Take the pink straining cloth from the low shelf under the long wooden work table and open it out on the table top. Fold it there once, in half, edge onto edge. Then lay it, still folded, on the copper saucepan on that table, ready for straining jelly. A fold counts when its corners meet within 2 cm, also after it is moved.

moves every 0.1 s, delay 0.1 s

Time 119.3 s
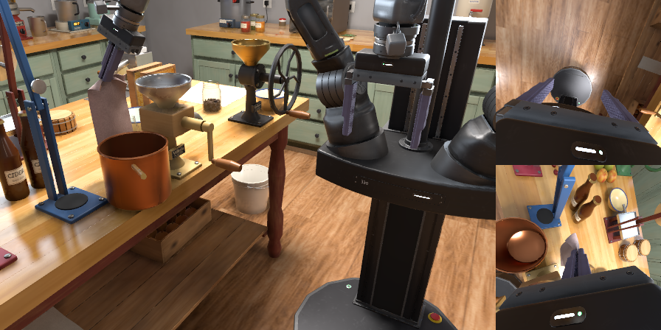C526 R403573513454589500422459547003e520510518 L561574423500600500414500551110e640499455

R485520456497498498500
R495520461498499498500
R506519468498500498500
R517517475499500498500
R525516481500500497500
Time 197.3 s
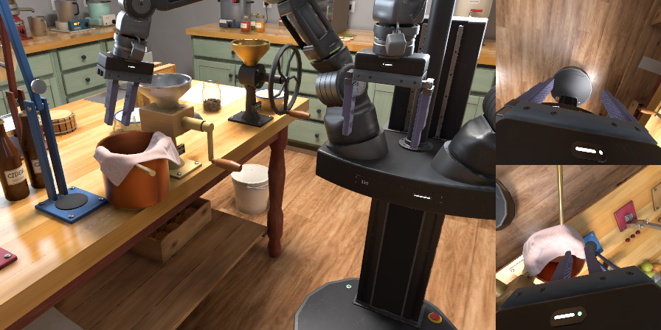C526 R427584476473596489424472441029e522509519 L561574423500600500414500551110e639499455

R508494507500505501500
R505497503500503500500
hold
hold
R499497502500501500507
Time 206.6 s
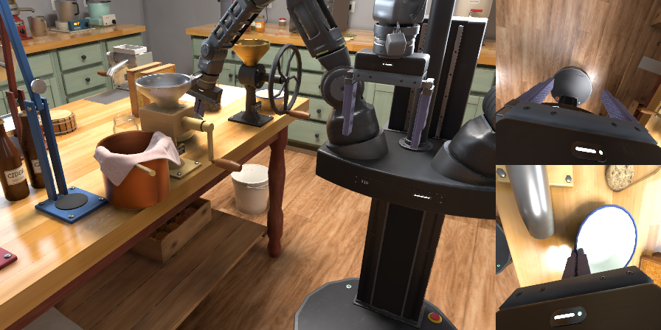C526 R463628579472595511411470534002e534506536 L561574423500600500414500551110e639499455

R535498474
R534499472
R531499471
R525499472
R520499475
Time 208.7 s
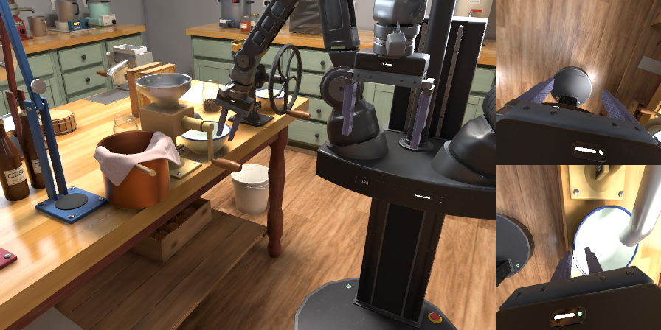C526 R483629559473596511411471534030e552499531 L561574423500600500414500551110e639499455

R504491499
R508482499
R512472500499500499530e530496488
R520467505497502494500
R527465512495504489500
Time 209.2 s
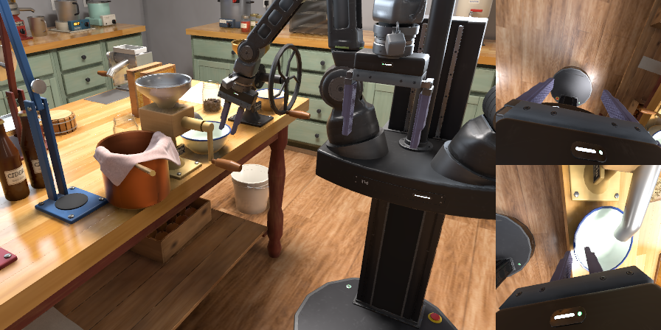C526 R488618560475596509410473535034e564498527 L561574423500600500414500551110e639499455

R529468515494505487500
R526472514495505488500
R519480511496504491500
R512488506497502494500
R506495503
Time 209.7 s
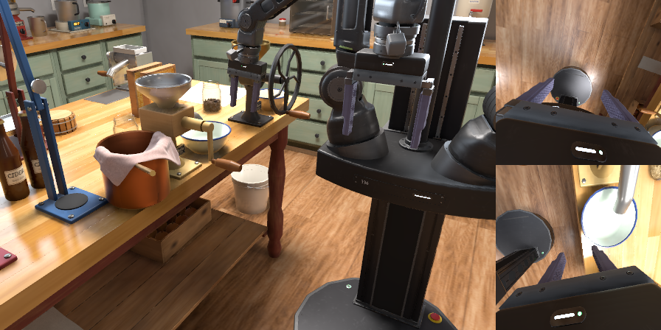C526 R499605566492600502410492543060e569498526 L561574423500600500414500551110e639499455

R503498501
hold
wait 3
R500500500
hold
R500500500
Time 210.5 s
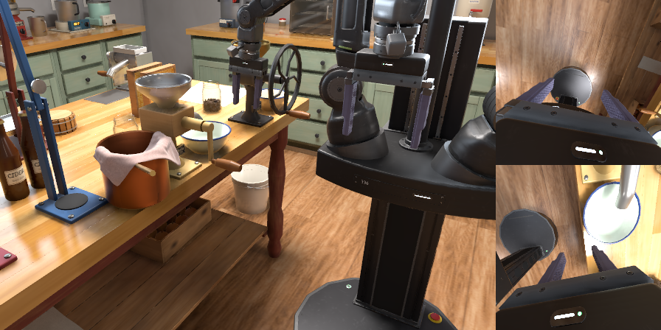C526 R500605566494600502410494543060e568498526 L561574423500600500414500551110e639499455

hold
hold
hold
hold
hold
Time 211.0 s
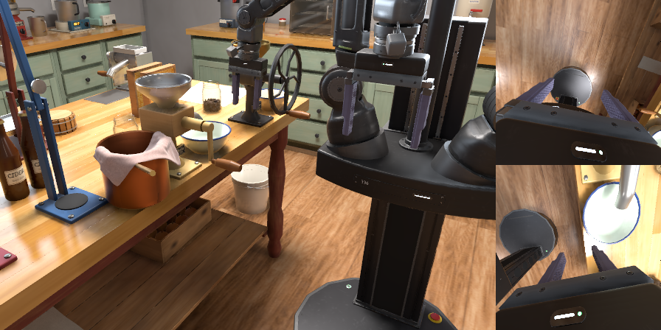C526 R500605566494600502410494543060e568498526 L561574423500600500414500551110e639499455

hold
hold
hold
hold
hold
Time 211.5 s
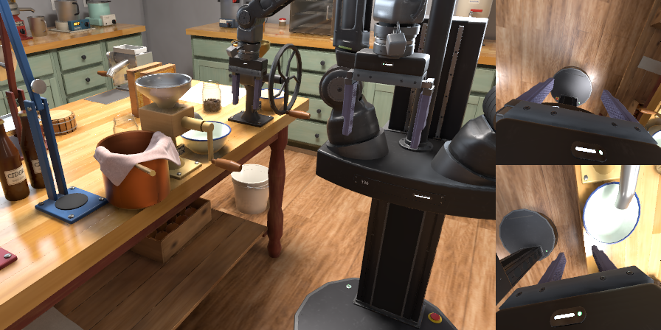C526 R500605566494600502410494543060e568498526 L561574423500600500414500551110e639499455

done
